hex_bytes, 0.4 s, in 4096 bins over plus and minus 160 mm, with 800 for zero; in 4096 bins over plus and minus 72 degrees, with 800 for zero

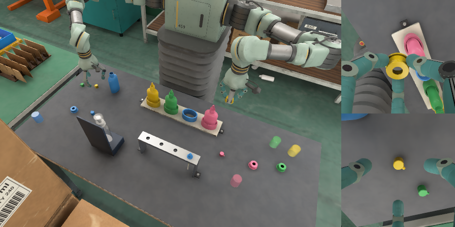R -396 801 862, 0 100 0, -96 0 -27, 77, tips 0 -47 147, 40 23 147, -41 23 147. L 252 660 602, 1 100 -1, -35 0 -94, 28, tips 0 21 147, 19 -11 147, -20 -11 147. Base. Camera 861, 1 79 62, 100 -1 0

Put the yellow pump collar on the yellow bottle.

7FE80380280080080074780080080080080080080080080028D71A7D37FC802403EBD8007D07EE7DA8207EC81F80D7EF800800800
